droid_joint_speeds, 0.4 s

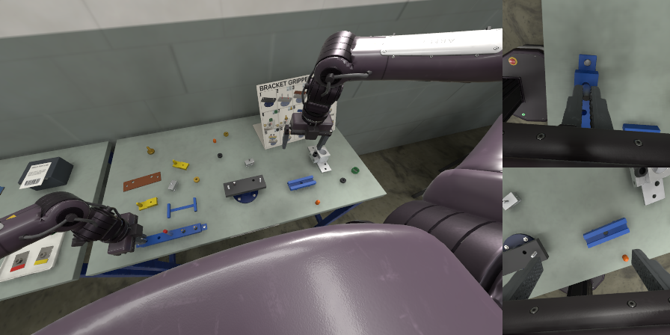R joints 133 58 -136 115 -74 15 -20, 431 -300 234, 0 0 -100, -33 -94 0, 110. L joints 88 73 -120 118 -61 -15 38, 339 316 46, 0 0 -100, 100 -5 0, 8. Torso joints 801. Base. Camera 122 -20 679, 52 -16 -84, -30 -96 0

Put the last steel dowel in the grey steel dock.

[0.00, 0.00, 0.00, -0.01, 0.00, 0.00, 0.00, 0.00, 0.21, -0.29, 0.30, 0.28, -0.46, 0.19, 0.67, 1.00, 0.000, 0.000, 0.000, 0.000]
